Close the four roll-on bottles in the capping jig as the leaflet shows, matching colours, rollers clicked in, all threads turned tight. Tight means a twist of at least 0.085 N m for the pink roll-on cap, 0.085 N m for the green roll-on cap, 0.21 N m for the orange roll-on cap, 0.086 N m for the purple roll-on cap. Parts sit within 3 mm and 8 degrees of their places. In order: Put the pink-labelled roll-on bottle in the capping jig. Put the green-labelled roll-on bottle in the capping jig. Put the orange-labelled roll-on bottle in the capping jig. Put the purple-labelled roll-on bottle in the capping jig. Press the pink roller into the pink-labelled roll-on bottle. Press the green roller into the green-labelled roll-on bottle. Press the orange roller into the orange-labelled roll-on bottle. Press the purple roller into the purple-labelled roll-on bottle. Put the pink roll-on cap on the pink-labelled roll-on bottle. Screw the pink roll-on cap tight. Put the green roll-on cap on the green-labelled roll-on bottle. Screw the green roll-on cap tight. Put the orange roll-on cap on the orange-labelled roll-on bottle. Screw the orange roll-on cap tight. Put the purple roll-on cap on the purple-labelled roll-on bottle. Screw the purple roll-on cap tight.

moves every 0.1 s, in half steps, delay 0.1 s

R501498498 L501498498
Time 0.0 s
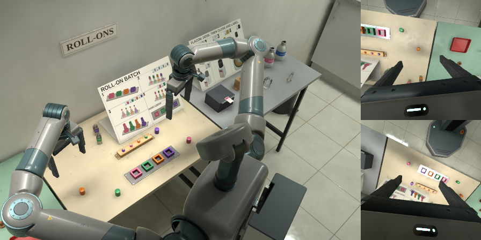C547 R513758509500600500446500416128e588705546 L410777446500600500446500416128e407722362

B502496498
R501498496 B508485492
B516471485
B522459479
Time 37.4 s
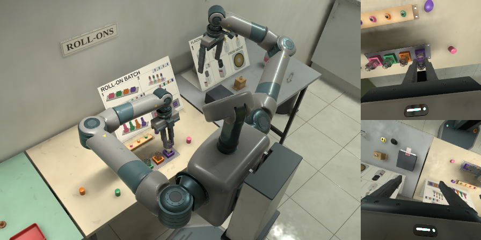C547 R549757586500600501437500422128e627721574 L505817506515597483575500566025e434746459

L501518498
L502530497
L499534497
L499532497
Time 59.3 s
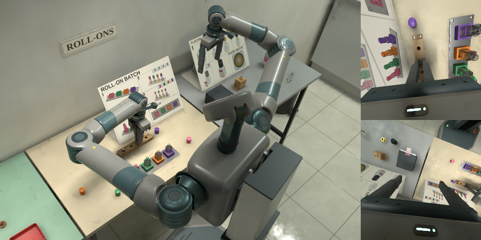C547 R549757586500600501437501422128e627721574 L469828520500600500566500425013e425753448

L528424470e495454497
L551420446e492452493
L572428424
L583440413
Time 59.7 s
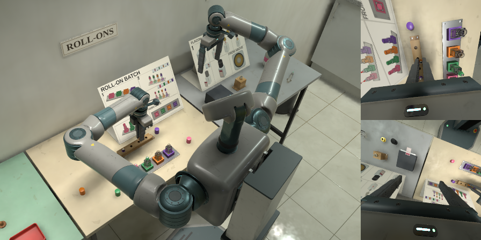C547 R549757586500600501437500422128e627720574 L472818517500600500566500425013e423746447

L585452410
L583464413
L571480425
L556494440
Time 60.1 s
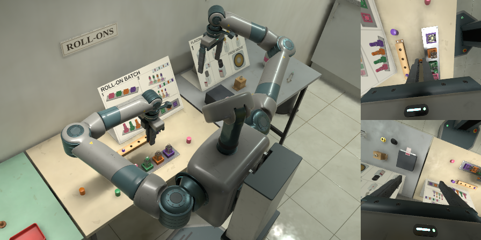C547 R549757586500600501437500422128e627721574 L486809503499600501566501425013e423741446

L536508460
L519514478
L508514490
hold
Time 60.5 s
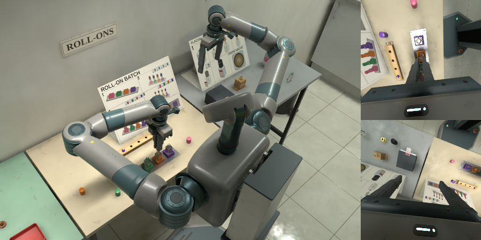C547 R549757586500600500437500422128e627721574 L493810495500600500566500425013e424741447

hold
hold
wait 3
L500504500
L502508501
